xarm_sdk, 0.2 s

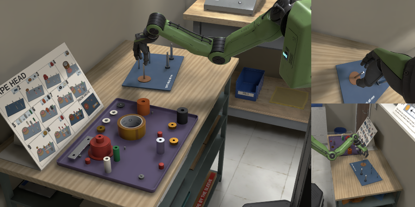R 557 -484 121, 0 0 -100, 38 -93 0, 46, tips 15 16 125, 24 78 126, 6 77 126, -10 40 66. Base. Camera 671 1121 918, -9 -84 -54, -99 12 -2
arm.set_servo_cartesian([556.7, -483.9, 121.0, -180.0, 0.1, 22.3])
arm.set_gripper_position(408)
arm.move_thumb(15.3, 16.2, 124.6)
arm.move_index(24.0, 77.6, 125.7)
arm.move_middle(5.8, 76.9, 125.5)
arm.move_ring(-10.0, 40.4, 65.7)
base.move(0.0, 0.0, 0.0)

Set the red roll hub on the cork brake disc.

arm.set_servo_cartesian([570.2, -448.7, 122.1, -179.9, 0.1, 30.3])
arm.set_gripper_position(357)
arm.move_thumb(15.3, 19.1, 124.6)
arm.move_index(24.0, 72.7, 125.7)
arm.move_middle(5.8, 73.1, 125.5)
arm.move_ring(-10.1, 40.4, 65.8)
